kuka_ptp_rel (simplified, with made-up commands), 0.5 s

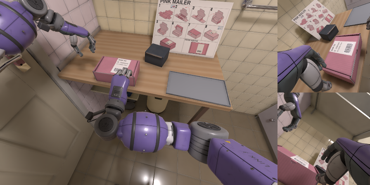R joints 69 1 -89 98 -52 -98 85, 500 115 925, 83 -7 -56, 55 -5 83, 40, tips 15 19 124, 21 74 125, 4 75 125, -12 75 121. L joints 96 50 -52 66 92 -74 -39, 621 315 971, -1 -1 -100, -69 73 0, 41, tips 15 -19 125, 21 -75 126, 4 -74 126, -13 -74 122. Torso joints 414. Base. Head 7 53. Camera 167 9 1286, 60 7 -79, 12 -99 0

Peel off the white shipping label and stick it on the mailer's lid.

R: PTP_REL {A1 -0.02, A2 0.12, A3 0.31, A4 0.52, A5 0.48, A6 -0.06, A7 -0.53}
R: GRIP(40.8)
L: PTP_REL {A1 0.07, A2 0.01, A3 0.08, A4 -0.22, A5 0.03, A6 -0.15, A7 -0.20}
